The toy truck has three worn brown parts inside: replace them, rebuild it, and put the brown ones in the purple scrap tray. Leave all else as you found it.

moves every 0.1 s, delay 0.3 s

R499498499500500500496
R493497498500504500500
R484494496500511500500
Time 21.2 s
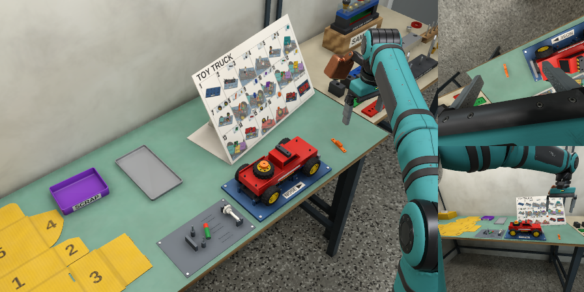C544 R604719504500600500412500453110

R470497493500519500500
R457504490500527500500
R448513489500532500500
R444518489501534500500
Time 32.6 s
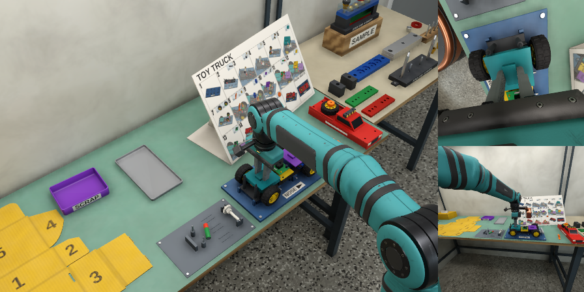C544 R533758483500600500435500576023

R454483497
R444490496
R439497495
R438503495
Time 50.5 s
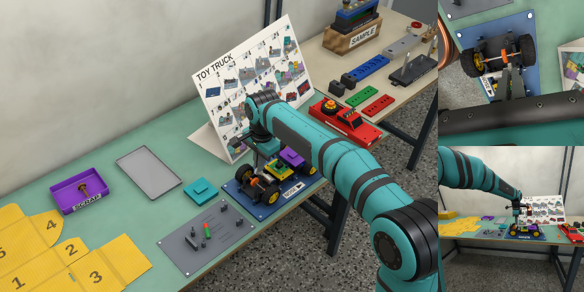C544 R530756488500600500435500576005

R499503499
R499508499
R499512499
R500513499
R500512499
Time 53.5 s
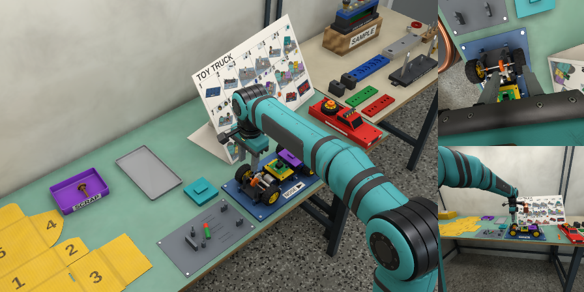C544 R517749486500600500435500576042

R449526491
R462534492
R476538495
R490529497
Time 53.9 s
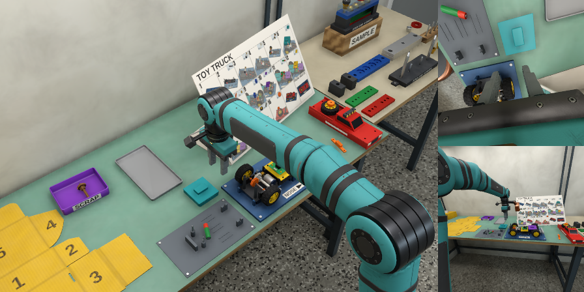C544 R497751482501600500435500576042

R498516499
hold
R501499499
hold
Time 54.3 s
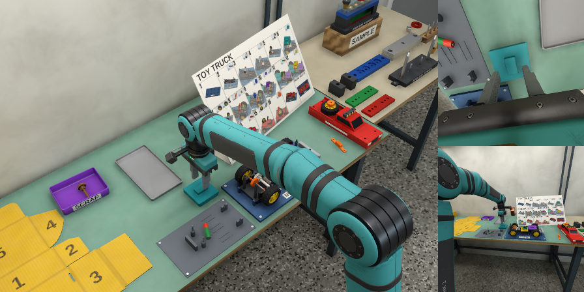C544 R486764480501600500435500576042

hold
R501506500
R501512501
R501516501
R501513500
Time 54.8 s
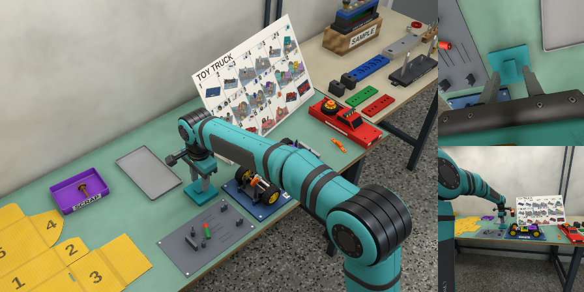C544 R486766480500600500435500576042

R502507499
hold
hold
R500499499500500500470
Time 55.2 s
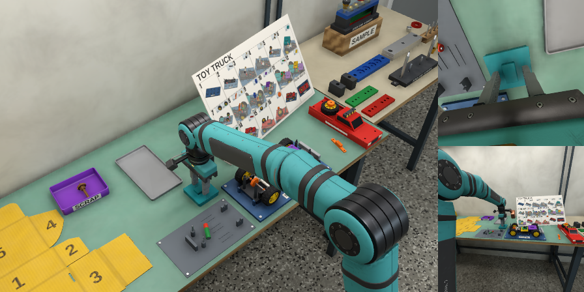C544 R486771481500600500435500576042

hold
hold
R501499500
R501497500
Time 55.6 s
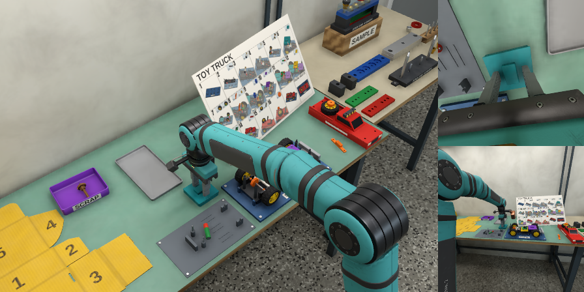C544 R486772481500600500435500576032

R501490500
R502479499
R505464499
R510452500
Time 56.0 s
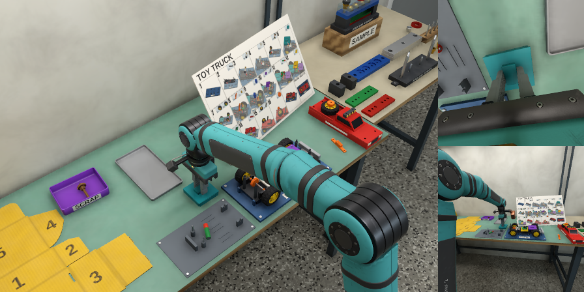C544 R486771481500600500435500576023

R520447501
R531451502
R544462502
R552473502
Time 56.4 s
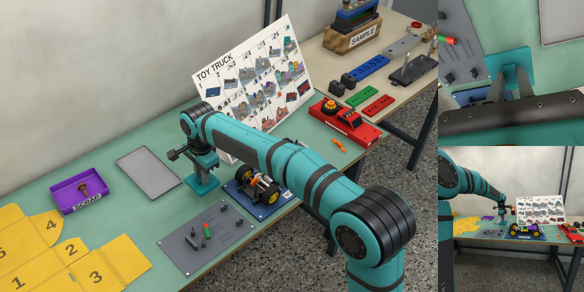C544 R488758481500600500435500576023

R558485503
R560493503
R561499503
R558504503
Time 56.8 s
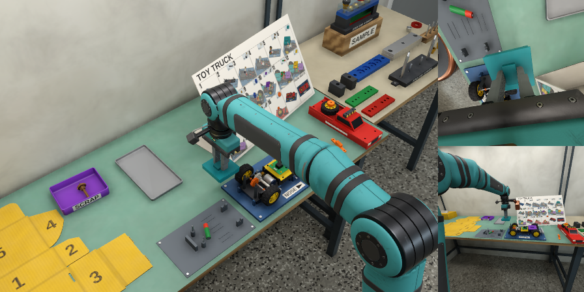C544 R507745482500600500435500576023

R547510502
R533517501
R518522500
R508523500
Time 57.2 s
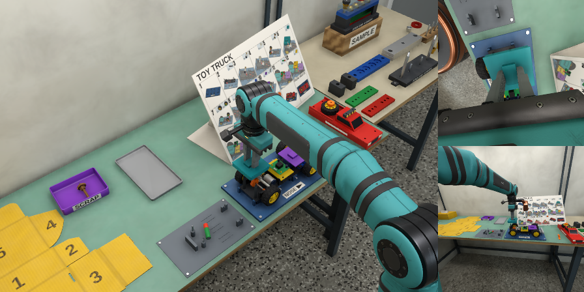C544 R528746483499600499435500576023

R501517499
hold
hold
hold
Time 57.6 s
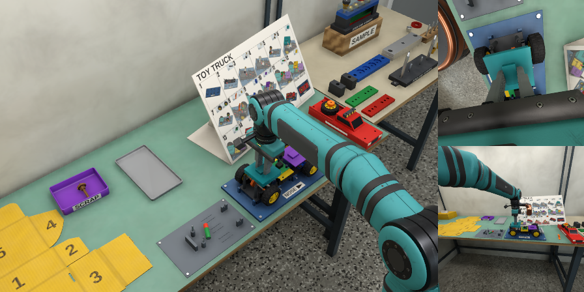C544 R533754483500600500435500576023

hold
R500504499
R500509499
R500512499
R501511499
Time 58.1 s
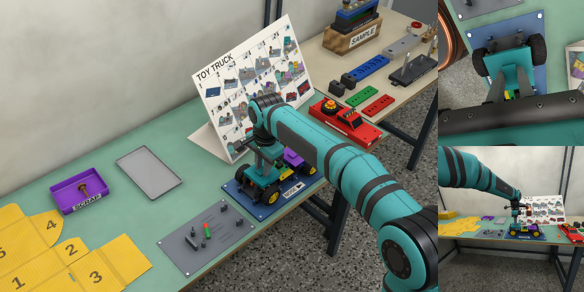C544 R533755483500600500435500576023

R501511499
R500511499
R500511499
R500514500
